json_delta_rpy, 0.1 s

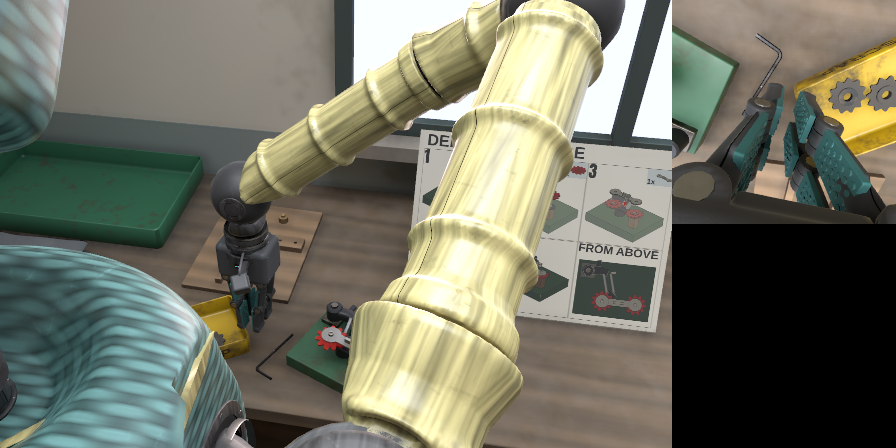R 592 2 85, -1 0 -100, 20 98 0, 13. Camera -182 -251 897, 77 12 -62, 15 -99 -1

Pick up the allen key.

{"arm": {"position": {"x": -4.1, "y": -6.6, "z": -6.4}, "rotation": {"roll": -0.3, "pitch": -0.1, "yaw": -4.8}}}
